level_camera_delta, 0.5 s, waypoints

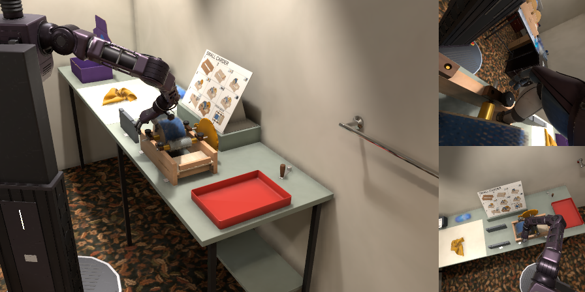R -295 832 1716, -8 94 33, -97 0 -23, 56, tips 13 5 105, 20 74 105, 6 73 105, -8 34 55, -18 33 50. Base. Camera 963, 1 47 88, 100 -1 0

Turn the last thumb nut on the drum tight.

R500500500500500500484t500506500i500491500m500490500r500500500l500500500 B500500500
